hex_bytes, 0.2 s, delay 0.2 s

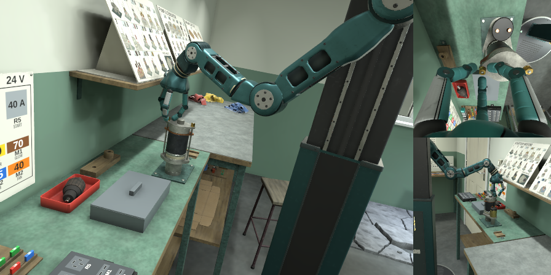R -90 245 931, -7 100 2, 73 6 -68, 24, tips 0 -20 153, 17 10 153, -18 10 152. Base. Camera 462, 6 31 95, 98 -18 0

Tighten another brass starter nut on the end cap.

800800800800800800E4F80083F8007C47D68008287EC801800800800
